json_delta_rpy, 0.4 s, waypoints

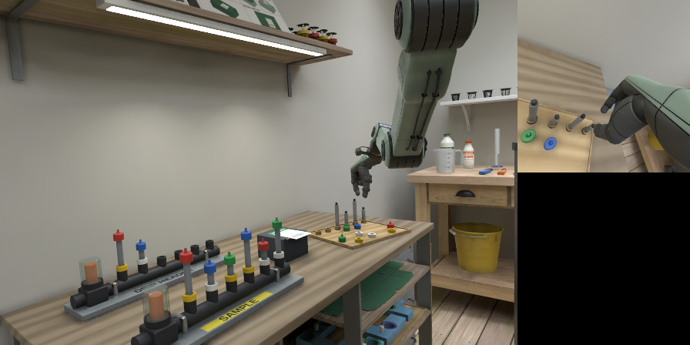R 328 -733 133, 3 -2 -100, 63 -77 3, 15, tips 19 32 148, 21 80 150, 8 52 89, -13 48 80. Base. Camera 102 762 378, 40 -91 -10, -92 -40 -6

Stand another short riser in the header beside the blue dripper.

{"arm": {"position": {"x": -5.2, "y": -9.9, "z": -32.0}, "rotation": {"roll": -0.7, "pitch": 0.2, "yaw": -0.7}, "thumb": {"thumb_x": 0.1, "thumb_y": 0.3, "thumb_z": 0.0}, "index": {"index_x": 0.0, "index_y": -1.2, "index_z": -0.1}, "middle": {"middle_x": -0.1, "middle_y": 0.2, "middle_z": 0.3}, "ring": {"ring_x": 0.0, "ring_y": 0.4, "ring_z": -0.1}}, "base": {"forward": 0.1, "left": 0.0, "turn_left": 0.0}}
